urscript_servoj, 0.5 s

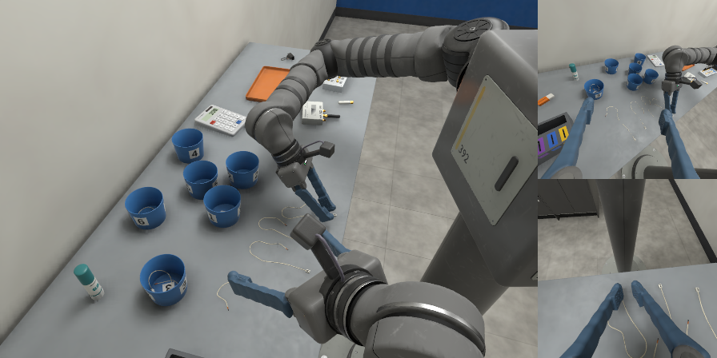R joints 61 45 -76 115 -109 109 -133, 311 -120 31, -54 26 -80, 29 95 12, 17. L joints 32 60 -16 140 -117 79 -14, 432 142 242, 42 -70 -57, -83 -55 6, 124. Camera 448 427 678, 0 -71 -70, -100 1 0
servoj([1.0716, 0.7925, -1.3257, 2.0148, -1.9096, 1.9085, -2.3158]) # right
rq_move(220) # right
servoj([0.5660, 1.0499, -0.2811, 2.4497, -2.0474, 1.3702, -0.2516]) # left
rq_move(0) # left

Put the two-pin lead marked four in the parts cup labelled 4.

servoj([1.0201, 0.7851, -1.3160, 2.0558, -1.9284, 1.8474, -2.2603]) # right
